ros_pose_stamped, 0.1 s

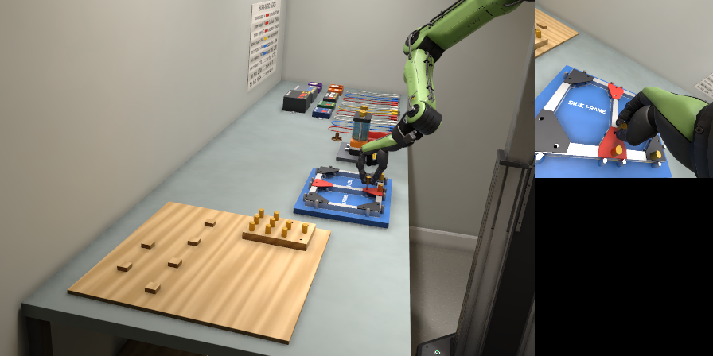R 163 -473 66, 1 -5 -100, -26 -97 4, 3, tips 15 37 124, 24 57 126, 6 55 125, -11 43 56. Base. Camera 1591 -343 592, -90 -26 -36, -31 95 7
pose: {position: {x: 0.1627, y: -0.4733, z: 0.0663}, orientation: {x: 0.991, y: -0.129, z: 0.007, w: 0.023}}
gripper: {position: 0.0034}
thumb: {thumb_x: 0.0151, thumb_y: 0.0373, thumb_z: 0.1243}
index: {index_x: 0.0244, index_y: 0.0566, index_z: 0.1259}
middle: {middle_x: 0.0060, middle_y: 0.0548, middle_z: 0.1247}
ring: {ring_x: -0.0107, ring_y: 0.0427, ring_z: 0.0556}
base: {forward: 0.0000, left: 0.0000, turn_left: 0.000}

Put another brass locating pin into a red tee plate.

pose: {position: {x: 0.1630, y: -0.4735, z: 0.0586}, orientation: {x: 0.988, y: -0.154, z: 0.007, w: 0.023}}
gripper: {position: 0.0000}
thumb: {thumb_x: 0.0173, thumb_y: 0.0457, thumb_z: 0.1218}
index: {index_x: 0.0221, index_y: 0.0476, index_z: 0.1227}
middle: {middle_x: 0.0064, middle_y: 0.0542, middle_z: 0.1246}
